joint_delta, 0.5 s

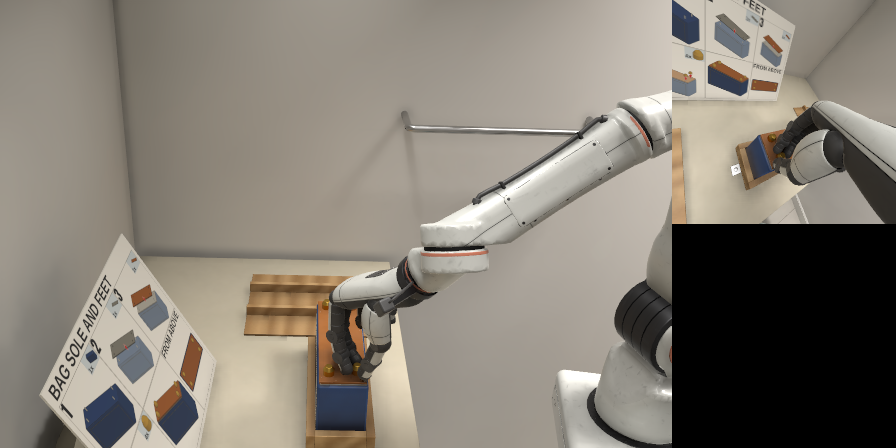R joints -25 -6 127 -61 58 75, 520 95 140, 1 0 -100, 79 -61 1, 7, tips 21 54 176, 34 80 178, 9 84 177, -14 57 91, -30 55 82. Torso joints 435. Base. Camera 432 1058 862, 12 -89 -45, -99 -15 4

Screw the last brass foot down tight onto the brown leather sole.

R488714248480972765493t503526490i497486494m499488495r500501492l501502493 B500500500
